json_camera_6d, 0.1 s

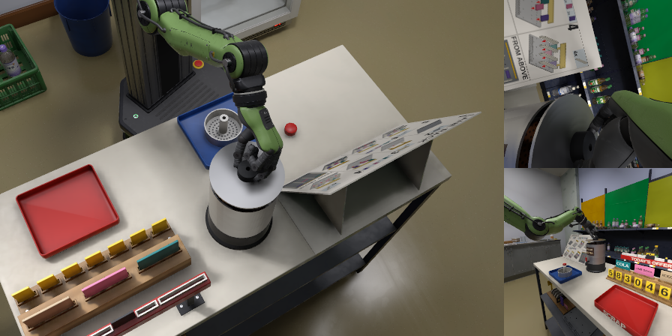R -8 3 1073, -43 77 48, 78 58 -23, 19, tips 15 23 124, 15 71 125, 7 43 69, -10 40 61. Base. Camera 2058, 9 -47 -88
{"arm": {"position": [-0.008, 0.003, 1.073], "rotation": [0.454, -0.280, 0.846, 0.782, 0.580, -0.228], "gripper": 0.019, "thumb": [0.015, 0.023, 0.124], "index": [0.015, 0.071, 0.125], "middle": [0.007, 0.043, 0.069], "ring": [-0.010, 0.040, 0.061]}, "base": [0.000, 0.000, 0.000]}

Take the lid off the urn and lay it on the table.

{"arm": {"position": [-0.011, -0.013, 1.047], "rotation": [0.470, -0.267, 0.841, 0.766, 0.597, -0.239], "gripper": 0.005, "thumb": [0.016, 0.039, 0.120], "index": [0.017, 0.055, 0.121], "middle": [0.007, 0.043, 0.066], "ring": [-0.010, 0.040, 0.058]}, "base": [0.000, 0.000, 0.000]}
